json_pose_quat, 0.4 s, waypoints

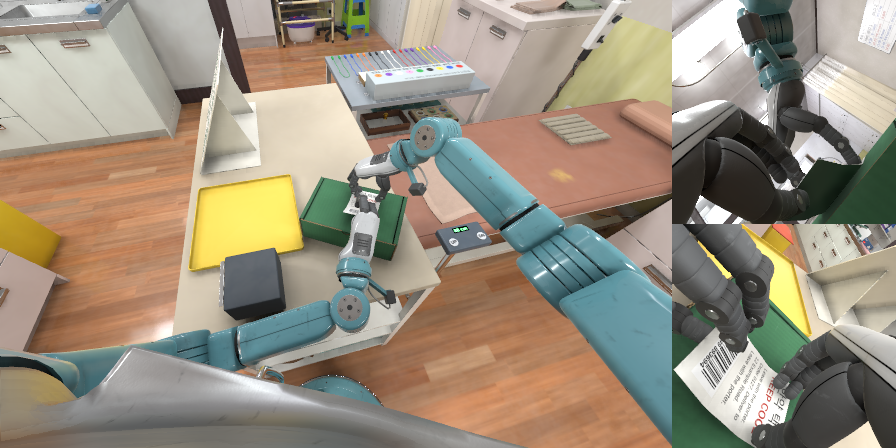R 580 24 92, 8 -1 -100, 20 98 1, 38, tips 15 20 125, 21 73 126, 4 73 125. L 497 32 117, 86 22 -47, -50 11 -86, 17, tips 15 -30 124, 21 -63 125, 5 -63 125. Base. Head 12 54. Camera 146 15 553, 57 12 -81, 21 -98 0
{"right": {"position": [0.580, 0.024, 0.092], "rotation": [0.039, 0.098, 0.994, 0.001], "gripper": 0.038, "thumb": [0.015, 0.020, 0.125], "index": [0.021, 0.073, 0.126], "middle": [0.004, 0.073, 0.125]}, "left": {"position": [0.497, 0.032, 0.117], "rotation": [0.440, -0.610, 0.602, -0.266], "gripper": 0.017, "thumb": [0.015, -0.030, 0.124], "index": [0.021, -0.063, 0.125], "middle": [0.005, -0.063, 0.125]}, "base": [0.000, 0.000, 0.000], "head": [0.208, 0.944]}

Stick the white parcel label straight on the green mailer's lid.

{"right": {"position": [0.580, 0.022, 0.083], "rotation": [0.037, 0.099, 0.994, -0.002], "gripper": 0.045, "thumb": [0.016, 0.015, 0.125], "index": [0.021, 0.075, 0.126]}, "left": {"position": [0.499, 0.032, 0.116], "rotation": [0.440, -0.611, 0.602, -0.266], "thumb": [0.015, -0.031, 0.124]}}
